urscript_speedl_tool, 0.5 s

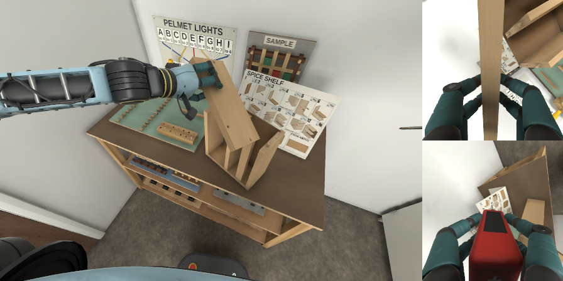R 438 189 179, 8 78 62, -72 48 -50, 33, tips 20 -23 130, 19 26 130, -19 23 130, -19 -25 131. L 4 268 407, 71 38 59, -58 79 18, 10, tips 18 12 129, 19 -14 130, -19 -14 130, -19 12 130. Base. Head 8 52. Camera 697, 0 79 62, 100 0 0

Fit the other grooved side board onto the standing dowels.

speedl(in_tool([0.000, 0.000, 0.000, 0.00, 0.00, 0.00]), a=5) # right
rq_move(212) # right
set_thumb([0.000, 0.000, 0.000]) # right
set_index([0.000, 0.000, 0.000]) # right
set_middle([0.000, 0.000, 0.000]) # right
set_ring([0.000, 0.000, 0.000]) # right
speedl(in_tool([0.041, 0.080, 0.124, 0.54, -0.27, -0.78]), a=5) # left
rq_move(255) # left
set_thumb([0.000, 0.000, 0.002]) # left
set_index([0.000, 0.001, -0.003]) # left
set_middle([0.000, 0.000, -0.002]) # left
set_ring([0.000, 0.001, 0.003]) # left
set_base([0.000, 0.000, 0.000])
set_head([0.00, 0.00])
